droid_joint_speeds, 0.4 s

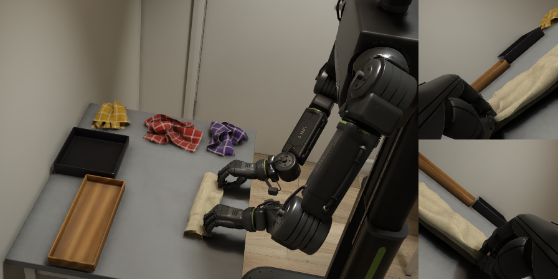R joints -2 18 -68 80 -71 -60 112, 342 -38 26, 48 4 -87, 88 -6 48, 0, tips 13 39 102, 19 49 105, 3 47 104, -11 44 102, -23 46 92. L joints 23 35 -103 86 -56 -68 129, 357 122 27, 47 -10 -87, -88 5 -48, 0, tips 11 -42 100, 15 -49 106, 3 -46 104, -11 -41 102, -23 -43 92. Torso joints 912. Base. Camera 336 1093 1111, 5 -78 -63, -98 -15 11

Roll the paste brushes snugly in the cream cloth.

[0.00, 0.01, 0.05, 0.06, 0.21, 0.07, -0.17, 1.00, -0.002, -0.011, 0.007, 0.001, 0.005, 0.003, 0.000, 0.000, 0.000, 0.000, 0.003, 0.000, 0.000, 0.003, 0.000, 0.03, 0.02, 0.02, 0.05, 0.17, 0.11, -0.08, 1.00, -0.002, 0.014, 0.010, 0.000, -0.009, 0.005, 0.000, -0.004, 0.003, 0.000, -0.005, 0.000, -0.002, -0.005, 0.000, 0.000, 0.000, 0.000, 0.000]
